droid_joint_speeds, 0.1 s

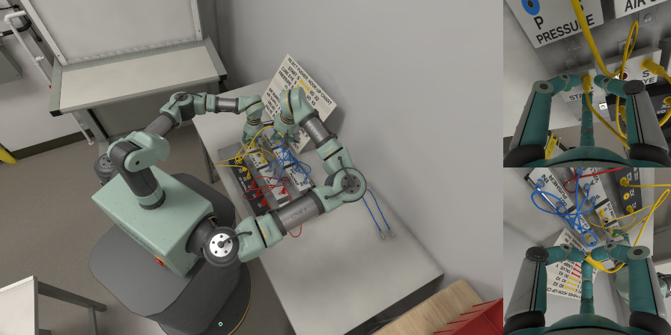R joints 100 34 -73 102 -125 118 123, 521 -118 277, 23 19 -96, 2 98 20, 10, tips 0 -13 131, 14 7 131, -10 6 131. L joints 85 14 -89 72 -129 106 -83, 585 55 57, 2 0 -100, -30 -96 -1, 25, tips 0 21 146, 18 -10 146, -18 -10 145. Torso joints 327. Base. Camera -106 -405 1044, 47 32 -82, 57 -82 0

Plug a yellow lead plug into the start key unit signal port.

[0.00, 0.00, 0.00, 0.00, 0.00, 0.00, 0.00, 1.00, 0.000, 0.000, 0.000, 0.000, 0.000, 0.000, 0.000, 0.000, 0.000, 0.03, 0.00, 0.00, 0.01, 0.01, 0.02, 0.00, 0.81, 0.000, 0.000, 0.000, 0.000, 0.000, 0.000, 0.000, 0.000, 0.000, 0.000, 0.000, 0.000, 0.00]
